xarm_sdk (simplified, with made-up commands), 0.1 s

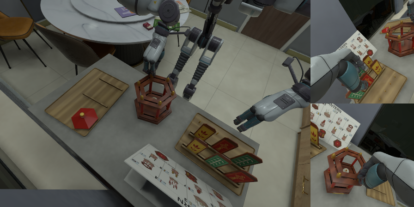R 544 -45 204, 1 -1 -100, 100 -1 1, 0, tips 22 52 153, 33 63 154, 8 62 153. L 566 404 255, 0 -1 -100, -91 41 -1, 40, tips 22 -28 153, 34 -88 155, 9 -88 154. Base. Camera 970 216 704, -48 -24 -85, -57 81 9
right.set_servo_cartesian([543.9, -44.8, 203.6, 179.4, 0.4, 89.7])
right.set_gripper_position(0)
right.move_thumb(22.0, 51.8, 152.5)
right.move_index(33.3, 62.6, 154.1)
right.move_middle(8.4, 62.1, 152.9)
left.set_servo_cartesian([565.9, 403.8, 255.3, -179.7, -0.4, -114.3])
left.set_gripper_position(287)
left.move_thumb(21.7, -27.7, 153.1)
left.move_index(33.8, -88.2, 154.5)
left.move_middle(8.7, -88.4, 154.2)
base.move(0.0, 0.0, 0.0)

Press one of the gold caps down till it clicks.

right.set_servo_cartesian([545.2, -44.5, 201.7, 179.7, 0.3, 89.6])
right.move_thumb(21.6, 56.1, 151.4)
right.move_index(32.8, 61.7, 154.1)
right.move_middle(8.6, 61.7, 153.0)
left.set_servo_cartesian([567.2, 404.0, 254.3, -179.7, -0.5, -114.3])
left.set_gripper_position(288)
left.move_thumb(21.5, -27.0, 153.0)
left.move_index(33.8, -87.8, 154.5)
left.move_middle(8.7, -88.1, 154.9)
base.move(0.2, 0.1, 0.0)
